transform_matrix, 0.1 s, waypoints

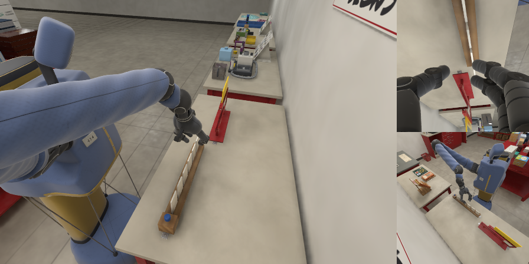R 596 -14 1059, 11 41 -91, -92 38 5, 37, tips 0 -34 177, 15 25 178, -15 25 178. Camera 681 -655 1611, -8 78 -62, 99 12 2
matrix: -0.365 -0.924 0.114 0.596 -0.831 0.379 0.408 -0.014 -0.420 0.054 -0.906 1.059; gripper: 0.037; thumb: 0.000 -0.034 0.177; index: 0.015 0.025 0.178; middle: -0.015 0.025 0.178

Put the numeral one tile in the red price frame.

matrix: -0.178 -0.981 0.084 0.581 -0.857 0.196 0.476 -0.003 -0.483 0.013 -0.875 1.003; gripper: 0.021; thumb: 0.000 -0.024 0.176; index: 0.015 0.020 0.177; middle: -0.015 0.020 0.177
